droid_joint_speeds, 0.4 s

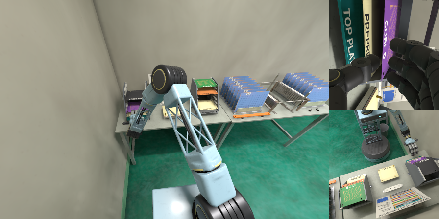R joints -15 53 26 114 38 -69 -27, 784 347 126, 94 1 -34, 34 0 94, 12, tips 0 -19 175, 30 16 178, 0 17 178, -30 16 178. Torso joints 500. Base. Head -6 43. Camera 22 195 876, 73 -8 -68, -11 -99 0

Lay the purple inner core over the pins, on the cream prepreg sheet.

[-0.07, 0.02, 0.06, -0.28, 0.30, 0.29, -0.28, 0.92, 0.000, 0.000, 0.000, 0.000, 0.000, 0.000, 0.000, 0.000, 0.000, 0.000, 0.000, 0.000, -0.001, 0.000, 0.000, 0.000, 0.00, 0.00]
